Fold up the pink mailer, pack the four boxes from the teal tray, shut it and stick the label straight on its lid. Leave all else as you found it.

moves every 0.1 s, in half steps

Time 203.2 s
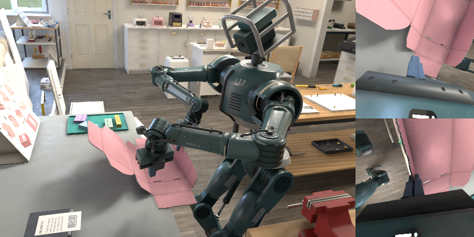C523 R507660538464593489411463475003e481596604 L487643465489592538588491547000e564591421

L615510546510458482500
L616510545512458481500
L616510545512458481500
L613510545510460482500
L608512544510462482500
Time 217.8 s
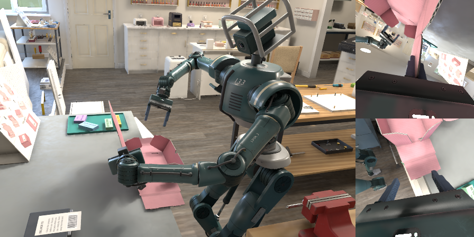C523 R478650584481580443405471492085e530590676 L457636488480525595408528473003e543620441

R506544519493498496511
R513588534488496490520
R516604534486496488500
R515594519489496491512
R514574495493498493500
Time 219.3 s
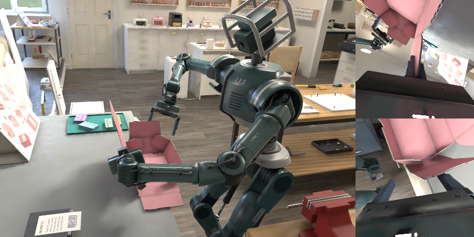C523 R487650561478582447405469492110e512592666 L457636488480525595408528474003e543619441

R509478431529506522500e393486398
R510488438528506523500 L500500500
R512500445528504523500
R512510448525504518500
R509516451522502515500
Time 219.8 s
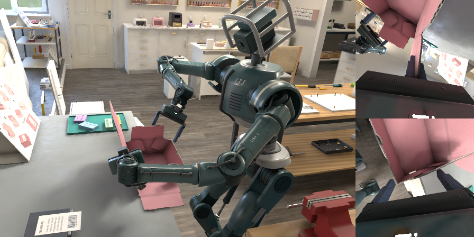C523 R489649545459586470413453487110e488590635 L457636488480525595408527474003e543619441

R496516460517500509500
R477514467514500503500
R457510475511498498500
R446506477509496495500
R447508479510498488500
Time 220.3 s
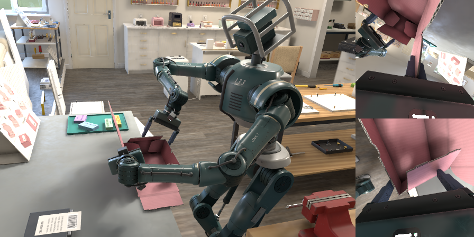C523 R480651538458589480413455481110e483589621 L457635487479525595408526472003e544619441

R457514475515498478500
R473524471521498467500
R488526473525492460500
R499520496522470474500
R502512520514446492496e500494514
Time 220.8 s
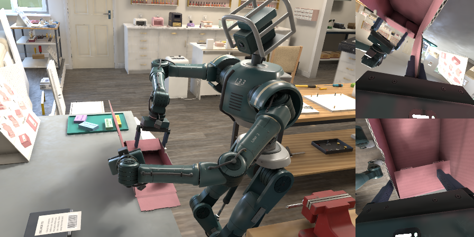C523 R476655534482598496410482461110e481589610 L457635487479524595407527473003e544620441

R502508534511434500500e503490533
R502508537511430503495e505488534
R500508533511430503500
R496506528514430503491
R491504522515432505500
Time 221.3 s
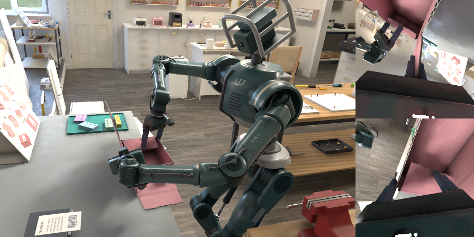C523 R476656541482598495452487413094e482586617 L457636488478523595408527472003e544620441

R485504514514432506488
R483502508513432507500
R477502502512432510485e501486501
R477502499512434510500
R475504496512438510480
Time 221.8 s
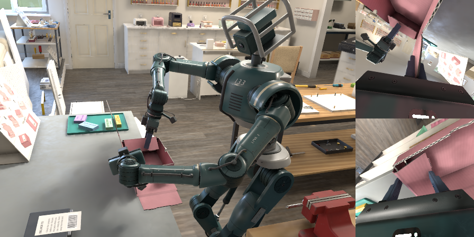C523 R471656542477597494513497401067e483583618 L457636488478523595408527472003e544620441

R471516492506460521500
R465528486499484531475
R462534483492496535500
R464534485490500534479
R476522495494500522500
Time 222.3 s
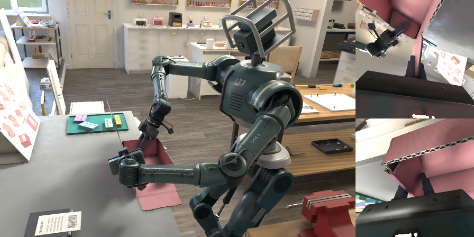C523 R462662539453587487527501404028e482587616 L457636487478524594408526472003e544620441

R490510501497500508490
R493504507499502501490
R494502508500502500490
R496500507500502500490
R496500504500502500491
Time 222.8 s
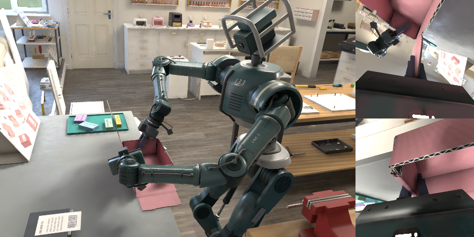C523 R461663540452587486528499404014e482588618 L457636487478524595408526472003e544620440

hold
hold
hold
R497498497501504501496
R494500497501504501504
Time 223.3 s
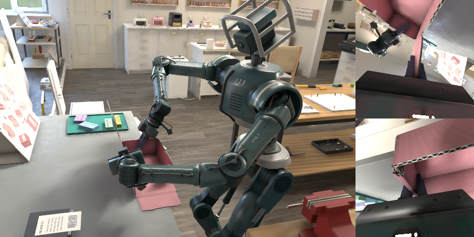C523 R461663541452587486528500404011e483588619 L457636487478524595408526472003e544620440

R485500492
R479506492
R483516494
R490528495
R492538497
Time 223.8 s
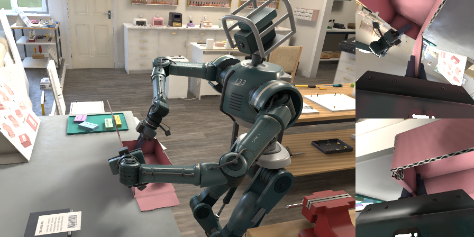C523 R459664540452586486528500404010e482589618 L457635487478524594408525471003e544620440

R496544498
R496550498
R494554500
hold
R493548498
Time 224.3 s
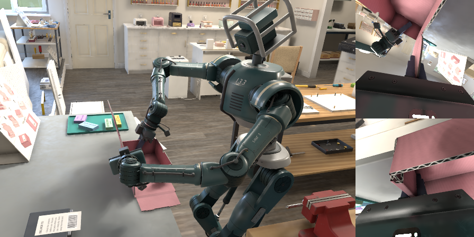C523 R459666540455588486528499404010e482589617 L458635487477524594407525471003e544620440

hold
R493542498
R492530500
R492518500e499506490
R492504497
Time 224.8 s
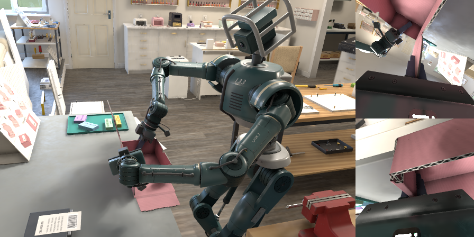C523 R460666540455588487527500404010e482589617 L457635487478524594407525472003e544620440

R492496497
R492496497
hold
hold
hold
L503506509497504494515
